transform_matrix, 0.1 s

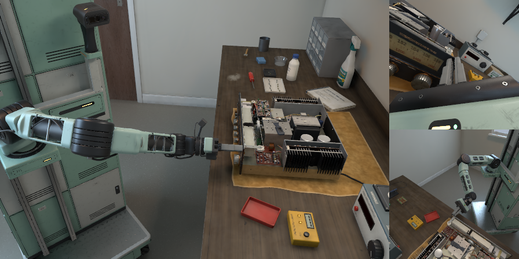R 699 459 923, 69 72 1, 50 -49 72, 5. Camera 1265 -207 1603, -63 52 -57, 63 78 2
matrix: -0.522 0.499 0.691 0.699 0.493 -0.485 0.723 0.459 0.696 0.718 0.008 0.923; gripper: 0.005

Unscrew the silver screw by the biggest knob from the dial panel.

matrix: -0.707 0.157 0.690 0.699 0.672 -0.157 0.724 0.459 0.222 0.975 0.005 0.923; gripper: 0.000
